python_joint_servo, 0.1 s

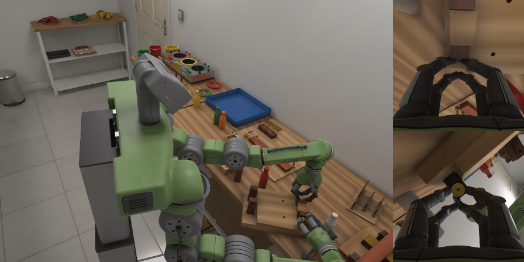R joints 25 1 72 22 118 -124 -95, 587 -172 78, 27 92 -27, -70 38 61, 23, tips 18 -20 146, 18 19 146, -18 7 144, -18 -7 144. L joints -25 55 28 26 55 -141 51, 635 -58 69, -1 0 -100, -88 47 1, 6, tips 18 11 144, 18 -11 145, -18 -4 146, -18 5 145. Torso joints 605. Base. Camera -41 -665 961, 25 76 -59, 96 -29 4
right.servo_j([0.439, 0.017, 1.259, 0.384, 2.064, -2.170, -1.659])
right.gripper.move(0.023)
right.move_thumb(0.018, -0.020, 0.146)
right.move_index(0.018, 0.019, 0.146)
right.move_middle(-0.018, 0.007, 0.144)
right.move_ring(-0.018, -0.007, 0.144)
left.servo_j([-0.430, 0.954, 0.494, 0.451, 0.953, -2.456, 0.898])
left.gripper.move(0.006)
left.move_thumb(0.018, 0.011, 0.144)
left.move_index(0.018, -0.011, 0.145)
left.move_middle(-0.018, -0.004, 0.146)
left.move_ring(-0.018, 0.005, 0.145)
torso.move(0.605)
base.move(0.000, 0.000, 0.000)

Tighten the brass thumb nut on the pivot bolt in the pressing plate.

right.servo_j([0.434, -0.213, 1.352, 0.648, 1.907, -2.019, -2.062])
right.gripper.move(0.027)
right.move_thumb(0.018, -0.021, 0.146)
right.move_index(0.018, 0.021, 0.146)
right.move_middle(-0.018, 0.009, 0.144)
right.move_ring(-0.018, -0.008, 0.144)
left.servo_j([-0.430, 0.955, 0.495, 0.449, 0.954, -2.458, 0.900])
left.gripper.move(0.000)
left.move_thumb(0.018, -0.026, 0.117)
left.move_index(0.017, 0.041, 0.091)
left.move_middle(-0.018, 0.048, 0.088)
left.move_ring(-0.018, -0.047, 0.090)
torso.move(0.604)
